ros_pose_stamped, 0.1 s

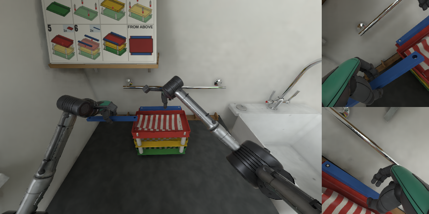R 624 -22 228, 14 2 -99, 99 3 14, 35, tips 15 22 124, 24 71 125, 7 72 126, -10 41 66, -21 39 60. L 519 244 216, 13 -1 -99, -99 1 -13, 19, tips 15 -28 124, 24 -62 126, 6 -63 125, -10 -43 56, -22 -42 51. Base. Head 0 33. Camera 133 0 595, 78 0 -62, 0 -100 0
right_pose: {position: {x: 0.6237, y: -0.0217, z: 0.2281}, orientation: {x: 0.696, y: 0.715, z: 0.056, w: 0.046}}
right_gripper: {position: 0.0345}
right_thumb: {thumb_x: 0.0151, thumb_y: 0.0220, thumb_z: 0.1245}
right_index: {index_x: 0.0239, index_y: 0.0713, index_z: 0.1251}
right_middle: {middle_x: 0.0066, middle_y: 0.0717, middle_z: 0.1258}
right_ring: {ring_x: -0.0100, ring_y: 0.0406, ring_z: 0.0656}
right_little: {little_x: -0.0212, little_y: 0.0388, little_z: 0.0597}
left_pose: {position: {x: 0.5186, y: 0.2437, z: 0.2161}, orientation: {x: -0.703, y: 0.708, z: -0.047, w: 0.044}}
left_gripper: {position: 0.0193}
left_thumb: {thumb_x: 0.0150, thumb_y: -0.0279, thumb_z: 0.1244}
left_index: {index_x: 0.0244, index_y: -0.0620, index_z: 0.1255}
left_middle: {middle_x: 0.0061, middle_y: -0.0625, middle_z: 0.1254}
left_ring: {ring_x: -0.0101, ring_y: -0.0434, ring_z: 0.0557}
left_little: {little_x: -0.0221, little_y: -0.0416, little_z: 0.0507}
base: {forward: 0.0000, left: 0.0000, turn_left: 0.000}
head: {pan: 0.001, tilt: 0.574}

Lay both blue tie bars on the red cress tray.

right_pose: {position: {x: 0.6138, y: -0.0459, z: 0.2304}, orientation: {x: 0.696, y: 0.715, z: 0.056, w: 0.046}}
right_thumb: {thumb_x: 0.0150, thumb_y: 0.0221, thumb_z: 0.1245}
right_index: {index_x: 0.0239, index_y: 0.0714, index_z: 0.1251}
right_middle: {middle_x: 0.0066, middle_y: 0.0718, middle_z: 0.1258}
right_ring: {ring_x: -0.0100, ring_y: 0.0407, ring_z: 0.0656}
right_little: {little_x: -0.0209, little_y: 0.0387, little_z: 0.0597}
left_pose: {position: {x: 0.5117, y: 0.2275, z: 0.2164}, orientation: {x: -0.703, y: 0.708, z: -0.048, w: 0.044}}
left_gripper: {position: 0.0044}
left_thumb: {thumb_x: 0.0183, thumb_y: -0.0428, thumb_z: 0.1205}
left_index: {index_x: 0.0214, index_y: -0.0510, index_z: 0.1215}
left_middle: {middle_x: 0.0059, middle_y: -0.0591, middle_z: 0.1242}
left_ring: {ring_x: -0.0102, ring_y: -0.0437, ring_z: 0.0556}
left_little: {little_x: -0.0218, little_y: -0.0415, little_z: 0.0507}
base: {forward: 0.0001, left: 0.0000, turn_left: 0.000}
